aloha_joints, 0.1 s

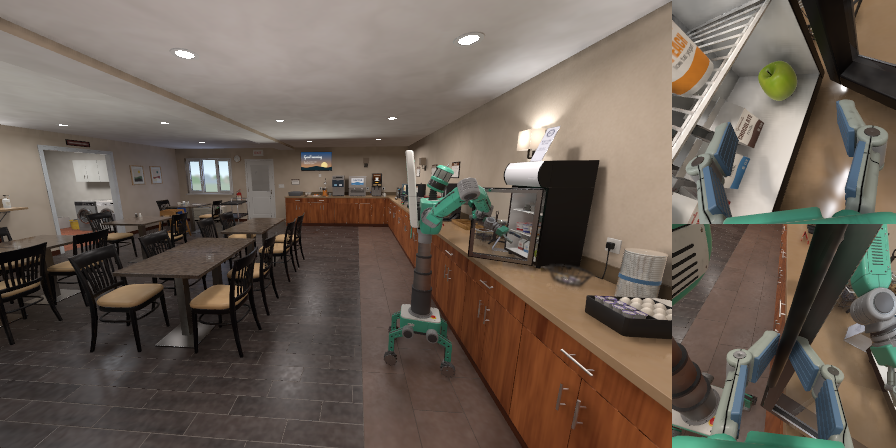R joints 148 46 35 134 28 -33 71, 318 -81 1245, -13 92 -38, 99 15 1, 12. L joints 108 24 51 101 3 25 95, 641 38 1077, 69 -57 -44, -71 -64 -29, 88. Torso joints 409. Base. Camera -109 -2111 1556, -28 94 -19, 96 29 0
[1.894, 0.416, 0.885, 1.761, 0.060, 0.437, 1.653, 0.76, 2.587, 0.794, 0.612, 2.336, 0.484, -0.568, 1.245, 0.11, 0.409, 0.000, 0.000, 0.000]

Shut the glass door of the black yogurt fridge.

[1.834, 0.376, 0.901, 1.656, 0.052, 0.379, 1.657, 0.76, 2.584, 0.792, 0.607, 2.327, 0.480, -0.564, 1.244, 0.00, 0.409, 0.000, 0.000, 0.000]
